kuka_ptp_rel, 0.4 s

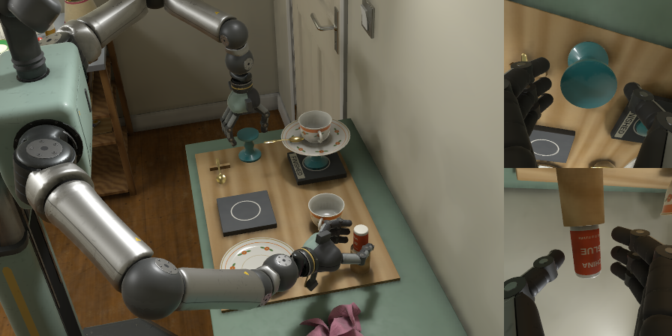R joints 77 62 -119 99 26 -7 -10, 685 -246 107, 84 48 -26, -49 87 0, 53, tips 0 -36 145, 23 34 147, 0 34 147, -23 34 147. L joints 104 47 -113 103 -75 6 -24, 523 271 94, 1 0 -100, 98 17 1, 83, tips 0 51 145, 23 -49 147, 0 -49 147, -23 -49 147. Torso joints 700. Base. Camera 350 -1281 1153, 9 79 -61, 98 -17 -8

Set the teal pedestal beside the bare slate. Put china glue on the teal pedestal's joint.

R: PTP_REL {A1 -0.17, A2 -0.60, A3 0.19, A4 -0.62, A5 -0.04, A6 -0.05, A7 0.23}
R: GRIP(51.7)
R: SET_index({index_x 0.0, index_y -1.6, index_z -0.8})
R: SET_middle({middle_x 0.0, middle_y -1.6, middle_z -0.8})
R: SET_ring({ring_x 0.0, ring_y -1.6, ring_z -0.8})
L: PTP_REL {A1 -0.06, A2 0.04, A3 0.01, A4 -0.02, A5 0.02, A6 -0.05, A7 -0.06}
L: GRIP(82.4)
L: SET_thumb({thumb_x 0.0, thumb_y -1.4, thumb_z 0.0})
L: SET_index({index_x 0.0, index_y 1.1, index_z 0.0})
L: SET_middle({middle_x 0.0, middle_y 1.1, middle_z 0.0})
L: SET_ring({ring_x 0.0, ring_y 1.1, ring_z 0.0})
